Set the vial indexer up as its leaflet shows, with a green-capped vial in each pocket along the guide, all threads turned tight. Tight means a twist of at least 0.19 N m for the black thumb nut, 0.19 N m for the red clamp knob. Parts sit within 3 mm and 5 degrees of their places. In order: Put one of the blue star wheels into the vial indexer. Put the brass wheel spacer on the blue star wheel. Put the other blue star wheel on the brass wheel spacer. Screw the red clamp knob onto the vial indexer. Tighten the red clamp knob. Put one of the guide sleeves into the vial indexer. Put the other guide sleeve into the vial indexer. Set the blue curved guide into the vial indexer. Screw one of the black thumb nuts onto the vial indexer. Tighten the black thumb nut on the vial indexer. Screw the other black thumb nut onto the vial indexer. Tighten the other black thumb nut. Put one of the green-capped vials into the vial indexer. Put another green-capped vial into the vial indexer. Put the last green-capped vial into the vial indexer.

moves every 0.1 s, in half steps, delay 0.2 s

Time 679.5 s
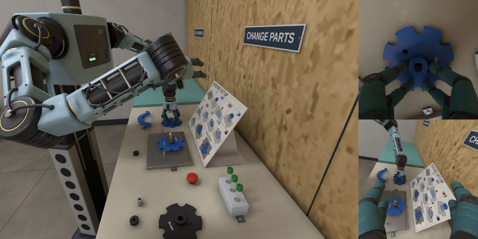C527 R502535397515536592596473495111t519434631i519566631m481566631r481434631e423545335 L484629505500600500596500471035t519525631i519475630m481485631r481515631e450530557

Lt500498500i500502500m500502499r500498499
Lt500495499i500508499m500509497r500494497
Lt500496500i500504500m500504500r500496500
Lt500501501i500499501m500503501r500498501
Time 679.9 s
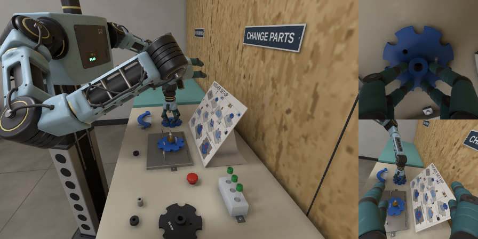C527 R502535397515536592596473495111t519434631i519566631m481566631r481434631e423545335 L484629505500600500596500471034t519525631i519475630m481486630r481511630e450530557

Lm500501502r500499502
Lt500501500m500502501r500498501
Li500499500m500504501r500496501
Lm500505500r500497500
Lt500497499i500505499m500503498r500497498
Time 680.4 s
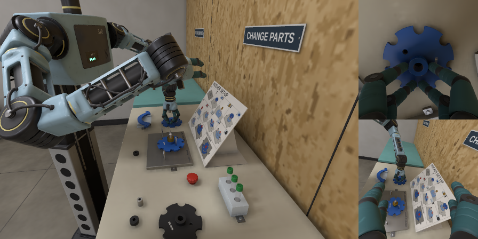C527 R502535397515536592596473495111t519434631i519566631m481566631r481434631e423545335 L484629505500600500596500471034t519525631i519475631m481491631r481507631e450530557

Lt500492498i500511497m500509495r500491495
Lt500495500i500505500m500503499r500498499
Lt500499500i500503499m500505499r500496499
Lt500496499i500509498m500510496r500491496
Lt500492497i500515495m500515492r500485492
Lt500491497i500515495m500515492r500485492
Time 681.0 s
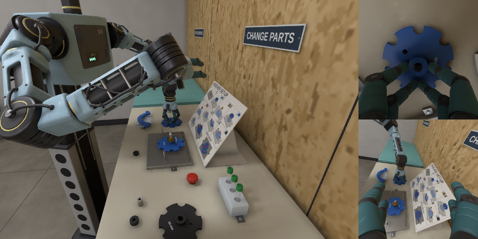C527 R502535397515536592596473495111t519434631i519566631m481566631r481434631e423545335 L484629505500600500596500471029t519523630i519477631m481494631r481505631e450530557

L497496499t500491497i500515495m500515492r500484492
L497480499m500515493
L497462499
L500450500
L499448498
L498460501
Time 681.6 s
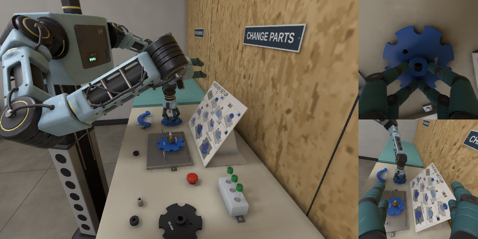C527 R502535397515536592596473495111t519434631i519566631m481566631r481434631e423545335 L484626505500600500596500471029t519522630i519477631m481494631r481505631e450529558

hold
hold
hold
hold
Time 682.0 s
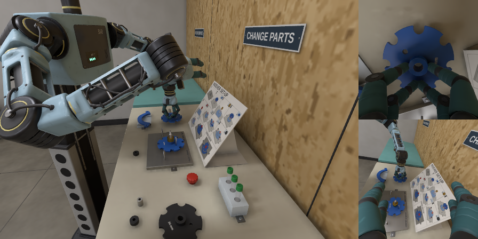C527 R502535397515536592596473495111t519434631i519566631m481566631r481434631e423545335 L484620505500600500596500471029t519522630i519477631m481494631r481505631e448526559

L499472494502510499500
L499446485502524499500
L499420464500556500500
L499410442500588500500
